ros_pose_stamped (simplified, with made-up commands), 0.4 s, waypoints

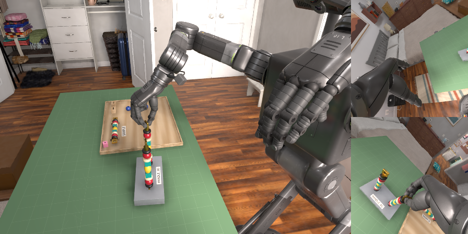R 455 -238 210, 0 0 -100, 100 -6 -1, 0, tips 15 38 124, 24 52 125, 7 54 125, -9 40 58, -21 40 53. L 362 218 439, 0 0 -100, -100 0 0, 96, tips 15 12 123, 21 -106 124, 4 -106 125, -13 -107 122, -28 -104 102. Base. Camera 665 437 643, -37 -78 -51, -91 43 0
right_pose: {position: {x: 0.4549, y: -0.2382, z: 0.2098}, orientation: {x: -0.726, y: -0.687, z: 0.001, w: 0.002}}
right_gripper: {position: 0.0005}
right_thumb: {thumb_x: 0.0151, thumb_y: 0.0378, thumb_z: 0.1238}
right_index: {index_x: 0.0236, index_y: 0.0524, index_z: 0.1246}
right_middle: {middle_x: 0.0066, middle_y: 0.0541, middle_z: 0.1248}
right_ring: {ring_x: -0.0095, ring_y: 0.0403, ring_z: 0.0585}
right_little: {little_x: -0.0212, little_y: 0.0400, little_z: 0.0530}
left_pose: {position: {x: 0.3624, y: 0.2175, z: 0.4388}, orientation: {x: 0.707, y: -0.707, z: -0.002, w: 0.001}}
left_gripper: {position: 0.0960}
left_thumb: {thumb_x: 0.0151, thumb_y: 0.0120, thumb_z: 0.1231}
left_index: {index_x: 0.0211, index_y: -0.1057, index_z: 0.1242}
left_middle: {middle_x: 0.0040, middle_y: -0.1062, middle_z: 0.1253}
left_ring: {ring_x: -0.0125, ring_y: -0.1069, ring_z: 0.1215}
left_little: {little_x: -0.0281, little_y: -0.1044, little_z: 0.1022}
base: {forward: 0.0000, left: 0.0000, turn_left: 0.000}

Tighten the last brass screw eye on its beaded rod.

right_pose: {position: {x: 0.4567, y: -0.2383, z: 0.2112}, orientation: {x: -0.932, y: -0.361, z: 0.001, w: 0.000}}
right_gripper: {position: 0.0000}
right_thumb: {thumb_x: 0.0178, thumb_y: 0.0585, thumb_z: 0.1153}
right_index: {index_x: 0.0208, index_y: 0.0441, index_z: 0.1210}
right_middle: {middle_x: 0.0056, middle_y: 0.0434, middle_z: 0.1192}
right_ring: {ring_x: -0.0095, ring_y: 0.0410, ring_z: 0.0569}
right_little: {little_x: -0.0211, little_y: 0.0406, little_z: 0.0521}
left_pose: {position: {x: 0.3630, y: 0.2176, z: 0.4387}, orientation: {x: 0.707, y: -0.707, z: -0.001, w: 0.000}}
base: {forward: -0.0001, left: -0.0003, turn_left: 0.000}
